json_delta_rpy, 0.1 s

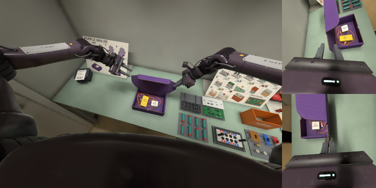R 528 -189 184, 3 50 -87, 99 -12 -3, 2. L 562 129 236, 4 -76 -65, -90 26 -36, 29. Base. Head 6 58. Camera 125 7 698, 52 5 -85, 10 -100 0

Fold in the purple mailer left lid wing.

{"right": {"grip": 0.00}, "left": {"position": {"x": 2.9, "y": 3.0, "z": 0.4}, "rotation": {"roll": 6.3, "pitch": 6.0, "yaw": 4.0}}}
